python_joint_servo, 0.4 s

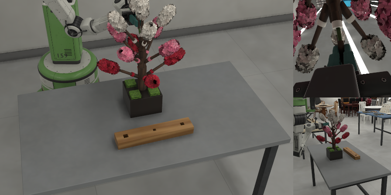R joints -125 20 48 105 -90 -53 -126, 571 484 1132, 93 37 7, -36 93 -7, 12. Torso joints 478. Base. Camera 2161 498 2005, -77 1 -63, 1 100 1
arm.servo_j([-2.181, 0.354, 0.832, 1.831, -1.563, -0.919, -2.205])
arm.gripper.move(0.012)
torso.move(0.478)
base.move(0.000, 0.000, 0.000)

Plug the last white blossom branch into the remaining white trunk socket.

arm.servo_j([-2.178, 0.348, 0.833, 1.826, -1.558, -0.918, -2.192])
arm.gripper.move(0.007)
